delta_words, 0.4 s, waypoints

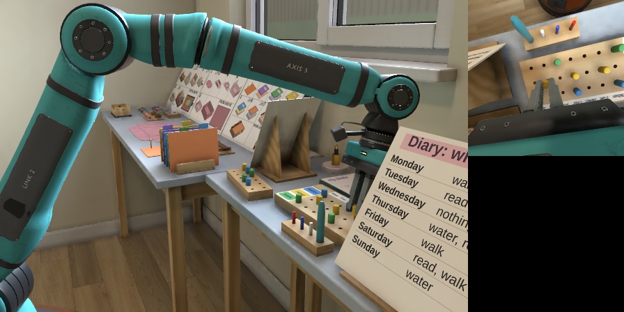R 242 336 778, -25 96 -11, -42 0 91, 12. Camera 404, 0 28 96, 100 2 0

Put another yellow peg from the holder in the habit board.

R down 6 away 1 tipaway 0 close 12
